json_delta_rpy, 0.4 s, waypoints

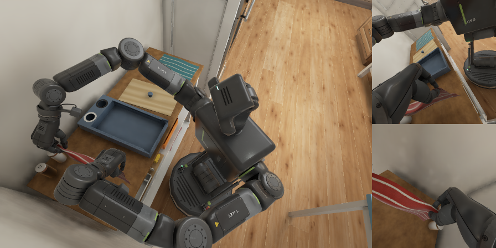R 610 -278 193, -3 3 -100, 81 59 0, 0, tips 16 39 124, 17 53 125, 7 45 63, -10 43 56, -22 42 51. L 455 -97 196, 1 -1 -100, 73 68 0, 0, tips 14 -35 124, 18 -49 124, 6 -45 63, -11 -43 56, -22 -42 51. Base. Camera 406 160 834, -34 -41 -85, -85 52 9

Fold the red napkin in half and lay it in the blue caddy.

{"right": {"position": {"x": 1.5, "y": 2.3, "z": -0.1}, "thumb": {"thumb_x": 0.9, "thumb_y": 12.9, "thumb_z": -4.9}, "index": {"index_x": 1.8, "index_y": -11.3, "index_z": -4.1}, "middle": {"middle_x": 0.0, "middle_y": -0.4, "middle_z": 0.5}, "ring": {"ring_x": 0.6, "ring_y": -1.3, "ring_z": 0.2}, "little": {"little_x": 0.5, "little_y": 0.0, "little_z": 0.0}}, "left": {"position": {"x": 1.5, "y": 2.3, "z": -0.3}, "thumb": {"thumb_x": 2.6, "thumb_y": -12.9, "thumb_z": -4.1}, "index": {"index_x": 1.3, "index_y": 9.0, "index_z": -4.8}, "middle": {"middle_x": 0.0, "middle_y": 0.0, "middle_z": -0.1}, "ring": {"ring_x": -0.2, "ring_y": -0.3, "ring_z": -0.3}, "little": {"little_x": 0.5, "little_y": 0.2, "little_z": 0.4}}, "base": {"forward": -23.3, "left": -14.2, "turn_left": -3.2}}
